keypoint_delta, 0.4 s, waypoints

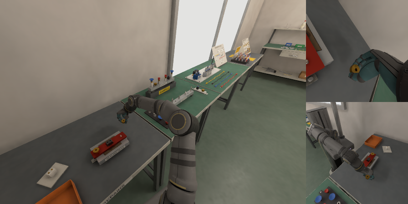R -193 557 571, 1 100 -1, -88 1 47, 21, tips 13 21 104, 18 54 105, 3 56 105. Base. Camera 626, 0 58 82, 100 0 0

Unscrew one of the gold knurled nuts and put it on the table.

R502551507479501505515499503t502517495i498489497m500494498 B500500500
